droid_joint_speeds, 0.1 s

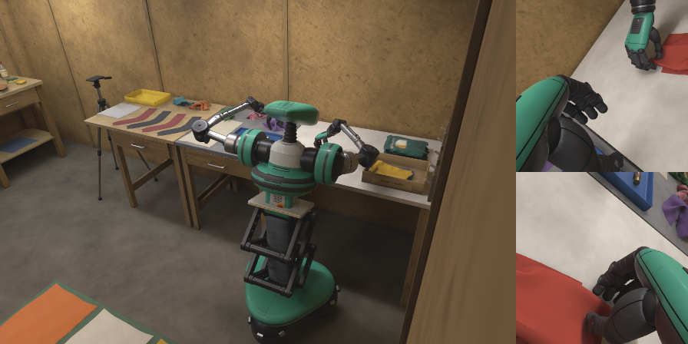R joints 88 25 -69 77 94 -68 -39, 588 10 21, 1 1 -100, 11 99 1, 22, tips 15 28 124, 21 64 126, 4 65 125, -12 65 122, -28 68 110. L joints 57 99 -19 130 107 -56 4, 455 249 201, 14 -10 -99, -81 56 -17, 52, tips 15 -13 124, 21 -80 125, 4 -81 125, -12 -81 122, -28 -82 109. Torso joints 142. Base. Camera -1386 -656 1164, 74 42 -53, 46 -88 -5

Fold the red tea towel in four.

[0.00, 0.00, 0.00, 0.00, 0.00, 0.00, 0.00, 0.86, 0.000, 0.000, 0.000, 0.000, 0.000, 0.000, 0.000, 0.000, 0.000, 0.000, -0.015, 0.000, -0.008, -0.011, 0.000, 0.00, 0.00, 0.00, 0.00, 0.00, 0.00, 0.00, 0.46, 0.000, 0.000, 0.000, 0.000, 0.000, 0.000, 0.000, 0.000, 0.000, 0.000, 0.000, 0.000, 0.000, 0.000, 0.000, 0.000, 0.000, 0.000, 0.00]
